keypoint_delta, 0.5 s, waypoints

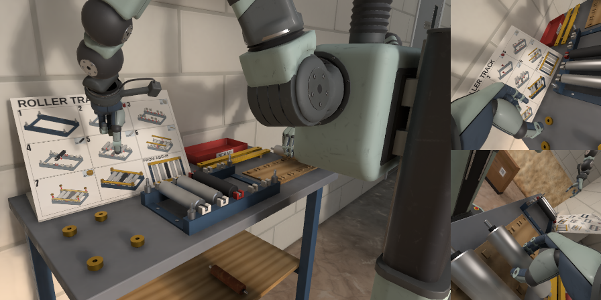R 247 323 1036, 0 100 -1, -71 -1 -71, 30, tips 13 18 104, 19 60 105, 6 60 105, -8 34 52. L -221 182 615, 1 100 0, 34 0 -94, 29, tips 13 -11 104, 12 -67 105, 5 -37 62, -8 -34 55. Base. Camera 375, 1 29 96, 100 -2 0

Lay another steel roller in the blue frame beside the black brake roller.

R444427444490500493511501513t501513497i499491498m500494498r500500496 L500500499501500501501500501t500501500i500500500m500500499r500500499 B500500500
